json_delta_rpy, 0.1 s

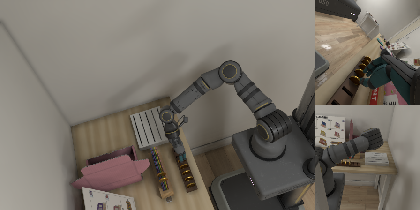R 409 -105 871, 0 7 -100, 0 100 7, 15, tips 13 26 104, 17 53 105, 3 53 105. Base. Camera 544 518 2195, -7 -57 -82, -95 29 -12

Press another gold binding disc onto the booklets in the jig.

{"arm": {"position": {"x": -0.3, "y": 0.0, "z": -0.4}, "grip": 0.19}}
